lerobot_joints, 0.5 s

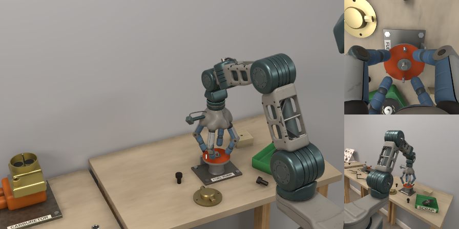R joints 15 -1 18 102 0 60 52, 602 -137 103, 0 0 -100, 41 -91 0, 63, tips 0 -41 157, 42 0 157, 0 41 157, -41 0 158. Torso joints 590. Base. Camera -461 1125 1142, 62 -62 -48, -72 -69 -4
{"j1.pos": 15.1, "j2.pos": -0.9, "j3.pos": 18.0, "j4.pos": 101.9, "j5.pos": -0.3, "j6.pos": 59.6, "j7.pos": 52.1, "grip.pos": 39, "thumb_x.pos": 0.0, "thumb_y.pos": -40.9, "thumb_z.pos": 157.5, "index_x.pos": 41.5, "index_y.pos": 0.0, "index_z.pos": 157.5, "middle_x.pos": 0.0, "middle_y.pos": 40.9, "middle_z.pos": 157.3, "ring_x.pos": -41.0, "ring_y.pos": 0.0, "ring_z.pos": 157.5, "t1.pos": 590.4, "forward.pos": 0.0, "left.pos": 0.0, "turn_left.pos": 0.0}

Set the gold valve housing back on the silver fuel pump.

{"j1.pos": 8.0, "j2.pos": -2.7, "j3.pos": 6.3, "j4.pos": 117.8, "j5.pos": -0.2, "j6.pos": 55.6, "j7.pos": 61.0, "grip.pos": 39, "thumb_x.pos": 0.0, "thumb_y.pos": -40.5, "thumb_z.pos": 157.3, "index_x.pos": 41.2, "index_y.pos": 0.0, "index_z.pos": 157.5, "middle_x.pos": 0.0, "middle_y.pos": 40.8, "middle_z.pos": 157.4, "ring_x.pos": -40.8, "ring_y.pos": 0.0, "ring_z.pos": 157.5, "t1.pos": 590.4, "forward.pos": 0.0, "left.pos": 0.0, "turn_left.pos": 0.0}
